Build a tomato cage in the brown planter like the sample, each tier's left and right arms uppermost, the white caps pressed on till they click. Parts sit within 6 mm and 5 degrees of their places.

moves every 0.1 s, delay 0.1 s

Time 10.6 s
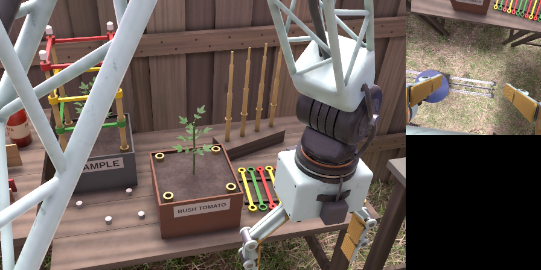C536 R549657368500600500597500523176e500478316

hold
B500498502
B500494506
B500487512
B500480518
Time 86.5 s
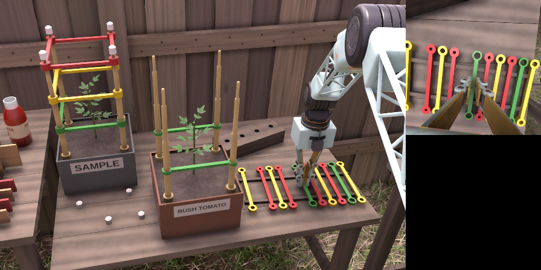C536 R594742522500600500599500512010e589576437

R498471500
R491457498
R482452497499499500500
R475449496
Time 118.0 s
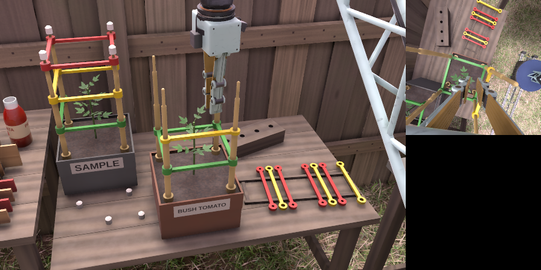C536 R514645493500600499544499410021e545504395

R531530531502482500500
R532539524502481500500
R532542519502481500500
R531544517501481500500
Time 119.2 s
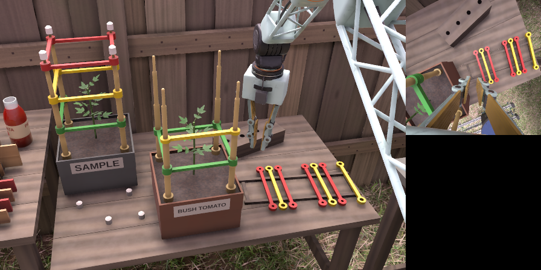C536 R551696513499600499595500470021e562536421

R527545511502481500500
R527545510502482500500
R526545510502482500500
R522545509502485500500
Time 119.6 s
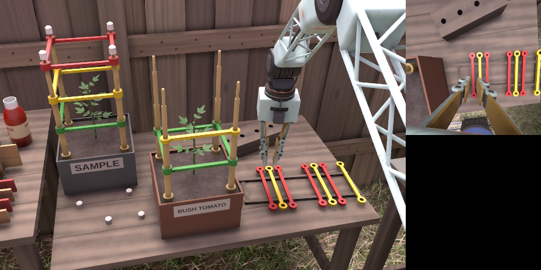C536 R562715517500600499600500497021e569551429

R516541507502489500500
R509534504501494499500
R504524502501498499500
R501513501
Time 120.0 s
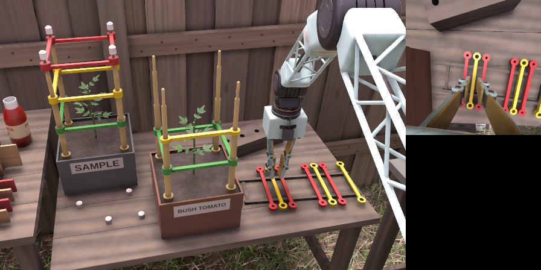C536 R568732519499600499599501511021e573565434

R500505500
hold
hold
hold
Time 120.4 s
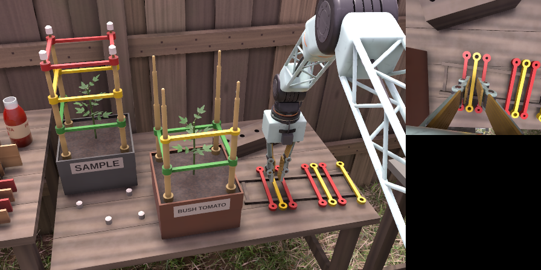C536 R568734519500600500599500511021e573567435

R500509500
R500518499
R500521499
R500515500501499500500
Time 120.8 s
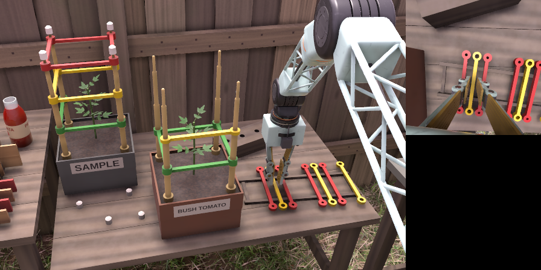C536 R568739519500600499599500511021e573570435

R500507501
R500503500
hold
hold
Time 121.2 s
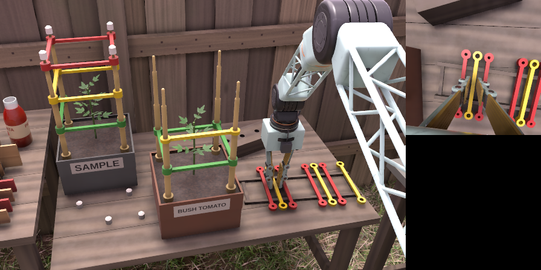C536 R568742519500600500599500512021e573573436

R500500500500500500479
hold
hold
hold
hold
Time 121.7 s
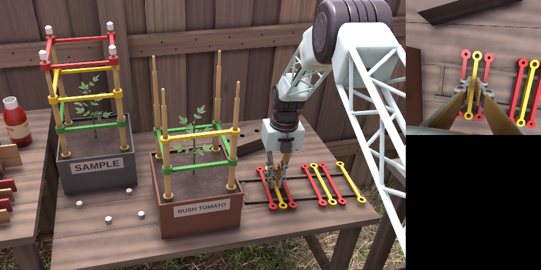C536 R568742519500600500599500512011e573573436

hold
R500493500
R500481500
R497466499500503500500
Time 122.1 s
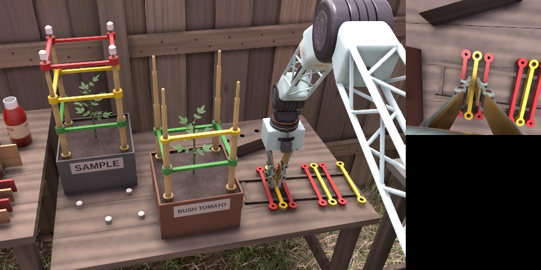C536 R568740519500600501599500512010e573572436

R492456498499507500500
R487451496499510500500
R484449495499513500500
R482449494498515500500
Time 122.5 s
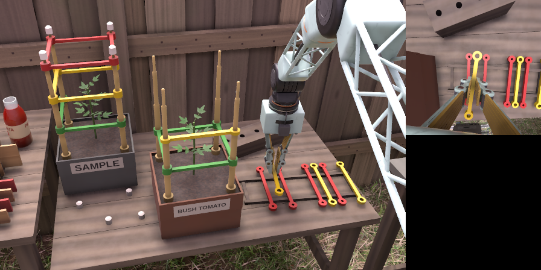C536 R564721518500600502600500501010e571558432

R480449495498515500500
R480450495498515500500
R481450495498515500500
R482450495499515500500
